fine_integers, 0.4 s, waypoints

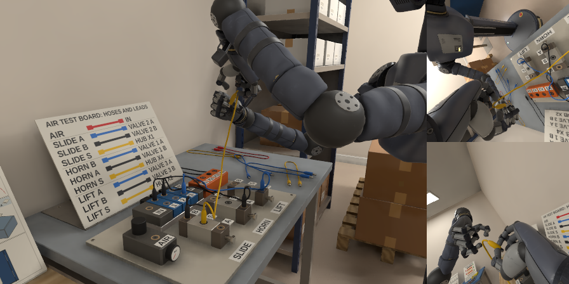R 563 87 1134, -32 94 5, 82 26 51, 0, tips 18 38 106, 19 59 108, 6 45 63, -10 43 56, -22 41 51. L 559 117 1170, 50 -61 -61, 86 27 44, 13, tips 18 -28 107, 18 -67 108, 6 -44 75, -10 -40 66, -21 -39 60. Base. Camera 449 938 1251, 18 -95 -25, -98 -19 0
56296,8706,113373,-5893,-15904,-13824,0,1812,3834,10600,1856,5863,10784,647,4450,6300,-993,4305,5586,-2164,4143,5129,55920,11744,116988,14973,16574,-1628,1261,1769,-2769,10660,1782,-6676,10754,636,-4384,7459,-1018,-4034,6614,-2145,-3918,5977,0,0,0

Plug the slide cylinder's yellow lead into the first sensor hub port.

56330,8609,113355,-5895,-15917,-13812,0,2109,5733,9392,2249,3969,9393,646,4401,6365,-1024,4250,5597,-2099,4077,5178,55961,11653,116869,14973,16583,-1624,1219,1754,-2782,10605,1783,-6680,10750,637,-4394,7460,-1019,-4032,6618,-2120,-3921,5987,5,-5,6
